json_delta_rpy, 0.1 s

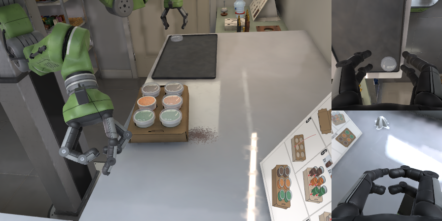R 411 -527 181, 35 -61 -71, -87 -50 0, 0, tips 0 0 147, 18 11 108, -18 11 108, -18 -11 108. L 382 530 102, 0 -1 -100, -100 4 0, 69, tips 18 43 147, 18 -43 147, -18 -43 147, -18 43 147. Base. Camera 618 -856 545, -20 80 -56, 98 17 -9

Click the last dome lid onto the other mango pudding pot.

{"left": {"position": {"x": -2.1, "y": 17.6, "z": -10.2}, "rotation": {"roll": 0.0, "pitch": 0.0, "yaw": 0.5}, "grip": 0.56}}
